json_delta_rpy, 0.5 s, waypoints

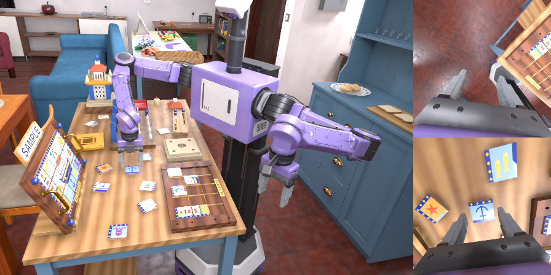R 436 -177 40, 0 0 -100, -84 54 0, 67. L 339 420 192, 0 0 -100, -4 -100 0, 67. Base. Camera 979 725 733, -65 -59 -48, -70 71 6

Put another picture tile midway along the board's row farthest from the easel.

{"right": {"position": {"x": 0.4, "y": -0.2, "z": -22.1}, "rotation": {"roll": 0.0, "pitch": -0.1, "yaw": -0.5}}, "left": {"position": {"x": 0.1, "y": -0.1, "z": 0.0}}, "base": {"forward": -0.1, "left": 0.0, "turn_left": 0.0}}
